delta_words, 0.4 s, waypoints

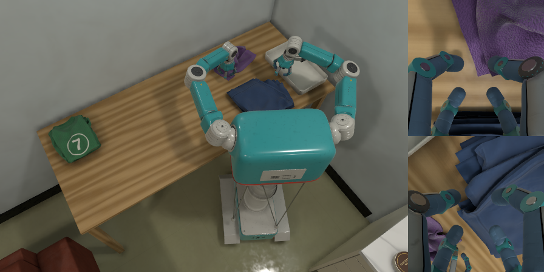R 414 1402 1152, -10 99 9, -69 0 -72, 46, tips 0 -29 123, 30 0 123, 0 30 123, -29 0 123. L 130 1517 1227, -1 100 8, 20 -8 98, 38, tips 0 26 123, 26 0 123, 0 -26 123, -26 0 123. Base. Camera 2351, 0 88 47, 100 0 0

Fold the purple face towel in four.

R left 10 away 1 ccw 1 open 1t500500500i500500500m500500500r500500500 L left 15 near 7 ccw 2 open 1t500500499i501500501m500500500r500500500 B500500496
